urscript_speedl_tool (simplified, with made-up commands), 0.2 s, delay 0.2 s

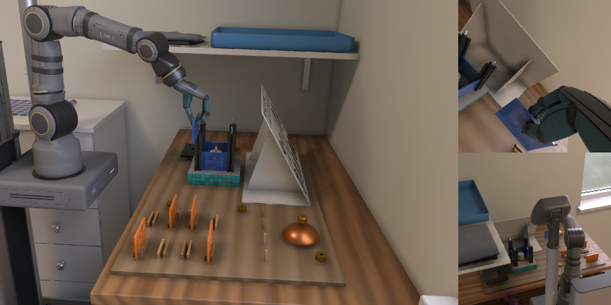R -78 297 1061, 0 100 -1, 100 0 -4, 2, tips 13 32 104, 20 47 105, 6 46 105. Base. Camera 1344, 1 34 94, 100 -3 0

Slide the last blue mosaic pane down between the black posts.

speedl(in_tool([0.251, -0.010, -0.021, 0.00, 0.00, 0.00]), a=5)
rq_move(254)
set_thumb([0.000, 0.000, 0.000])
set_index([0.000, 0.000, 0.000])
set_middle([0.000, 0.000, 0.000])
set_base([0.000, 0.000, 0.00])
